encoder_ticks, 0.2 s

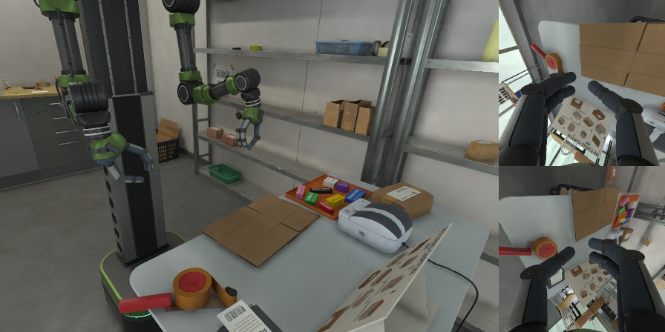R joints 10 3 106 2 -97 -99, 511 -204 333, 16 65 -74, -14 76 64, 20, tips 0 -19 146, 12 18 146, -12 18 146. L joints 4 1 110 -12 -99 -92, 508 199 335, 21 -46 -87, 4 89 -46, 18, tips 0 18 145, 12 -17 146, -12 -17 146. Torso joints 805. Base. Camera 1226 -494 666, -65 65 -39, 69 72 4
2158,2077,3253,2073,949,917,20,0,-19,146,12,18,146,-12,18,146,2093,2061,3295,1914,927,998,18,0,18,145,12,-17,146,-12,-17,146,805,0,0,2048

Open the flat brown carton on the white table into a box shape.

2160,2077,3253,2074,949,915,21,0,-20,145,12,18,146,-12,18,146,2091,2061,3296,1913,925,999,17,0,18,146,12,-16,146,-12,-16,146,805,8,49,2054
